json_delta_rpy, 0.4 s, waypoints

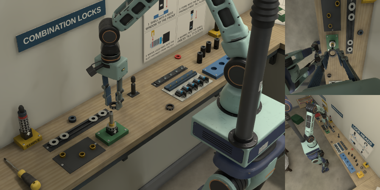R 374 257 150, 0 -2 -100, 98 20 0, 33. Base. Camera -614 1102 1154, 56 -57 -60, -71 -71 0

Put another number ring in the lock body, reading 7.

{"arm": {"position": {"x": 0.6, "y": 13.3, "z": -5.8}, "rotation": {"roll": 0.4, "pitch": 0.1, "yaw": 4.6}, "grip": 0.21}}
